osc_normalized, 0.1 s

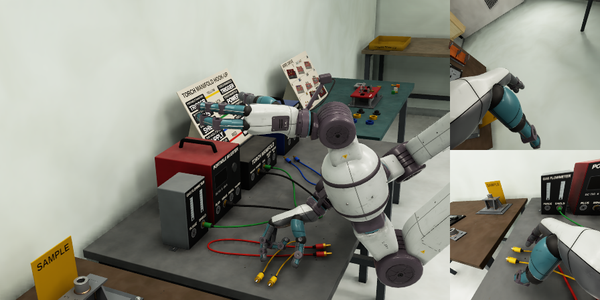R 618 206 52, 2 62 -78, 100 -7 -3, 47, tips 22 11 154, 22 104 155, 9 54 92. L 693 376 547, 95 -31 10, -31 -95 -2, 119, tips 21 14 152, 30 -130 154, 6 -130 154. Base. Camera 249 1442 881, 36 -86 -36, -93 -37 -4

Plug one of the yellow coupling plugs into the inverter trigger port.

[-0.022, 0.050, -0.001, 0.000, 0.000, 0.000, 0.21, 0.000, 0.000, 0.000, 0.000, 0.000, 0.000, 0.000, 0.000, 0.000, 0.000, 0.000, 0.000, 0.000, 0.000, 0.000, -1.00, 0.000, 0.000, 0.000, 0.000, 0.000, 0.000, 0.000, 0.000, 0.000, 0.000, 0.000, 0.000]
